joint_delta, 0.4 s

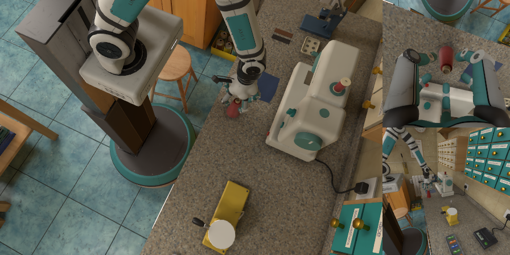R joints -19 27 129 0 24 -34, 432 127 137, 0 0 -100, 59 80 0, 70, tips 0 -43 147, 41 -13 147, 25 35 147, -25 35 147, -41 -13 147. Torso joints 881. Camera 452 -337 1013, -14 30 -94, 90 43 0

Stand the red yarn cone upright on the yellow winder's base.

R502587479499433500483t500509500i491503500m494492500r506492500l509503500
